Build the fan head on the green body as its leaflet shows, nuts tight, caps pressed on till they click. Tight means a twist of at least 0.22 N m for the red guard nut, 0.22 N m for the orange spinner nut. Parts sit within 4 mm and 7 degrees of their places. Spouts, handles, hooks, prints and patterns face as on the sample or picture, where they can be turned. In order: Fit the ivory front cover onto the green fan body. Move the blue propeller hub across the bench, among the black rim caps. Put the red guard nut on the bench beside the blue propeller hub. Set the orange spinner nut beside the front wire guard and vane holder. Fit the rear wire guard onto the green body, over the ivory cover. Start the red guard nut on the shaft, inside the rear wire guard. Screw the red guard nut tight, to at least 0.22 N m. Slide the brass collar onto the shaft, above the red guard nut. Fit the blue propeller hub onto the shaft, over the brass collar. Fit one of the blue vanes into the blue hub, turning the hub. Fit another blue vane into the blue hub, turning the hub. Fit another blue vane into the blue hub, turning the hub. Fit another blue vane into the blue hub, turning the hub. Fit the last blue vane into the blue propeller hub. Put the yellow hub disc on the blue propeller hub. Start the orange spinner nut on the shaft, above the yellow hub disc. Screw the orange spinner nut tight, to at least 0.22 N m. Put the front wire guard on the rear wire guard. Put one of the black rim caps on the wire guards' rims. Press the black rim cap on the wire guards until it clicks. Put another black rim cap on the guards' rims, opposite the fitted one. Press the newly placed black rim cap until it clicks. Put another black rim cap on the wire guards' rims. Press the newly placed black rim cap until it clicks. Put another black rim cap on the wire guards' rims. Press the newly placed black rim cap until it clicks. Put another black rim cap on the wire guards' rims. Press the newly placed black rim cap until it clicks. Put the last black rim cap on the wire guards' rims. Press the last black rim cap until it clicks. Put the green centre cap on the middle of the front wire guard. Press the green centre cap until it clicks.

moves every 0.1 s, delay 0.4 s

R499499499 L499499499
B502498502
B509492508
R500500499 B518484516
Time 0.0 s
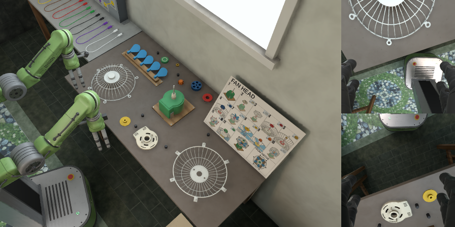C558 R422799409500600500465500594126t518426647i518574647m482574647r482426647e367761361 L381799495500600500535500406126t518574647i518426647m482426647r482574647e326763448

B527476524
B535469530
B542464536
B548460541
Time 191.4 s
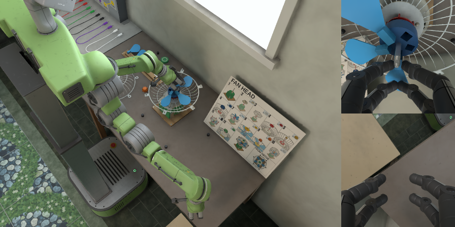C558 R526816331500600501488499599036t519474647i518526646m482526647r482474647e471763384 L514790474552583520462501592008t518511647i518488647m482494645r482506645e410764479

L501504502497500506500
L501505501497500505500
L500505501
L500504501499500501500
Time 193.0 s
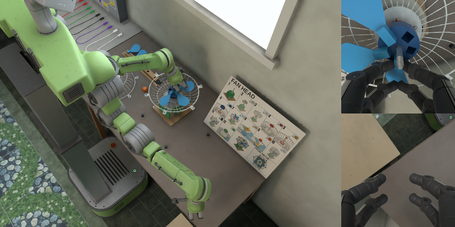C558 R526816331500600501488499599036t519474647i518526646m482526647r482474647e471763384 L516794473537592512477497597008t518511647i518488647m482494645r482506645e420759479

L496499490500533499500t500488495i501517493m500513494r500487494
L495499490499533500500t500487494i501519491m500515492r500485492
L494499491500533500500t500486493i501521490m500517491r500483491
L493499492500531500500
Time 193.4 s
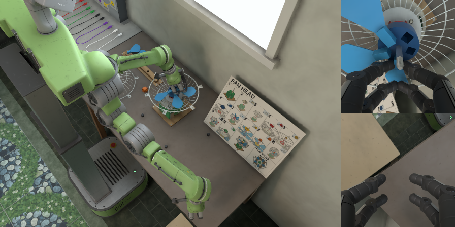C558 R526816331500600501488499599036t519474647i518526646m482526647r482474647e471763384 L516794468539592495522496597007t518511647i518488647m482494645r482506645e419761482

L493499493500527500500i501521490
L494499496500518500500
L496499498500510500500t500488494i501518492m500513493r500486493
L497499499500504500500t500492497i501512496m500508497r500492497
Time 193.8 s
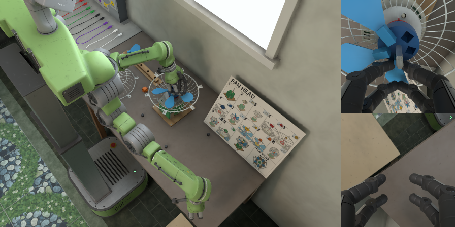C558 R526816331500600501488499599036t519474647i518526646m482526647r482474647e471763384 L514794464533592478563496577007t518510646i518488646m482495645r482505645e420761484

Lt500494498i501510497m500506498r500494498
Li501510496r500494497
Lt500493497i501510496
Li501510496
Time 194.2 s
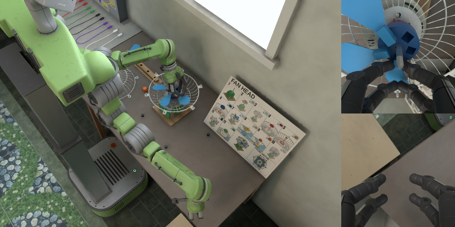C558 R526816331500600501488499599036t519474647i518526646m482526647r482474647e471763384 L513794463528592472576497565007t518510647i518488647m482494645r482506645e422760485

hold
hold
hold
hold
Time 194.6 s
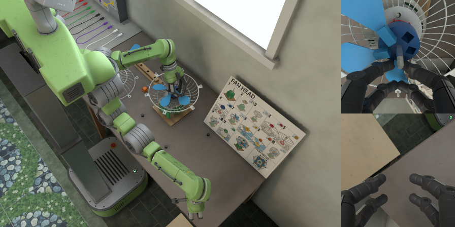C558 R526816331500600501488499599036t519474647i518526646m482526647r482474647e471763384 L513794463528592472576497565008t518511647i518488647m482494646r482506645e422760485

Lt500496499i500505498m500503499r500497499
Lt500499500i500501500m500501500r500499500
Lt500501500i500499500m500499500r500501500
Lt500502500i500498500m500498500r500502500
Li500498500m500498500
Lt500503500i500497500m500497500r500503500
Lt500507499i500493499m500489500r500510500
Li500495499r500510500
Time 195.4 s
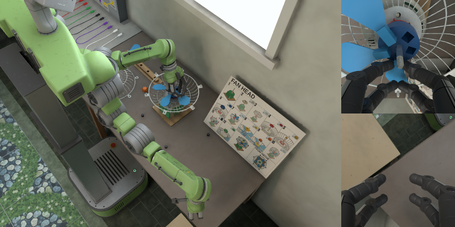C558 R526816331500600501488499599036t519474647i518526646m482526647r482474647e471763384 L513794463528592472576497565011t518513647i518486647m482493646r482507646e422760485

Lr500508501
Lt500501500m500496501
L498496500
L498491499r500501500
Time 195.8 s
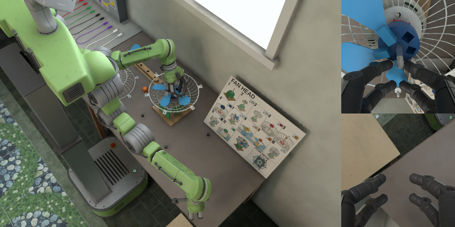C558 R526816331500600501488499599036t519474647i518526646m482526647r482474647e471763384 L513794463528592472576497565021t518518647i518481647m482486646r482514646e422760485

L498482500
L497472502
L492467511500496502500
L483471524500490503500
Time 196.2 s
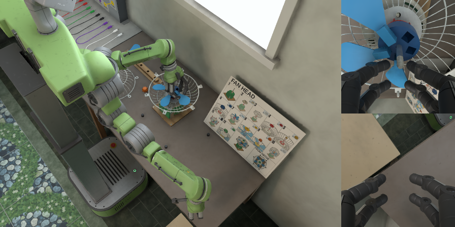C558 R526816331500600501488499599036t519474647i518526646m482526647r482474647e471763384 L513793463528592472576497565025t518520647i518480646m482480647r482519647e422759485

L475480538500484504500
L469490547501480505500
L466498551501477506500
L465504552501476506500
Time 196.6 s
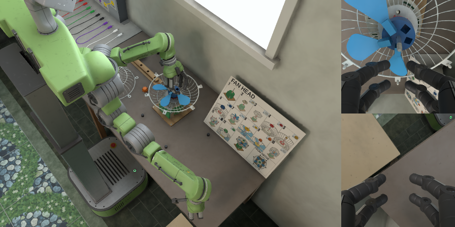C558 R526816331500600501488499599036t519474647i518526646m482526647r482474647e471763384 L511783465528592473574498568025t518520647i518480646m482480647r482519647e421753486

L466507551502475505500
L467510551502475504500
L467512551502474503500
L466513551501474503500
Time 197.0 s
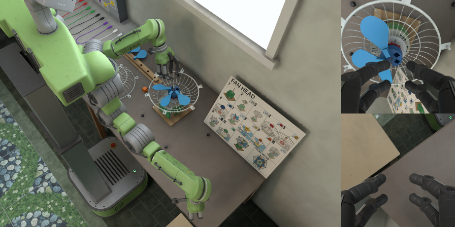C558 R526816331500600501488499599036t519474647i518526646m482526647r482474647e471763384 L499779485528594482551501586025t518520647i518480646m482480647r482520647e410753491

L466514551502474502500
L467515550502474501500
L467517550502474500500
L466518550502474500500
